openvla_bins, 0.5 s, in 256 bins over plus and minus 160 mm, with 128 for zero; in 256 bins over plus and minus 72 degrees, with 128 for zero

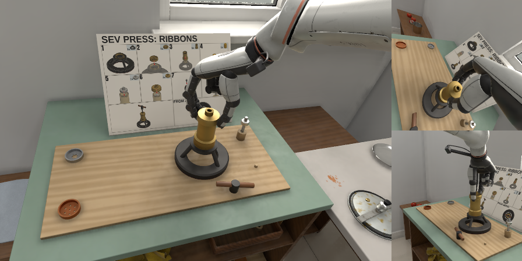R 32 -40 640, -11 76 64, -81 -44 39, 51, tips 21 28 176, 34 100 178, 9 101 177, -14 58 84, -30 58 75. Camera 559, 10 -75 -65

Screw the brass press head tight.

128 128 128 123 166 160 68 128 129 128 128 128 128 128 128 128 128 130 125 127 129 126
